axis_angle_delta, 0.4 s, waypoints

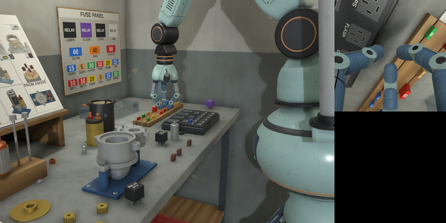R 421 -124 73, 0 0 -100, 100 0 0, 18, tips 0 -17 147, 15 9 147, -14 9 146. Base. Camera -36 836 329, 41 -88 -26, -91 -42 0

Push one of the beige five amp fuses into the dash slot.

position: 7.5 -2.2 -0.7; rotation: 0.30 -0.64 0.71 0.7; gripper: 1.9; thumb: 0.0 0.0 0.0; index: 0.1 0.0 0.0; middle: 0.0 0.0 0.0
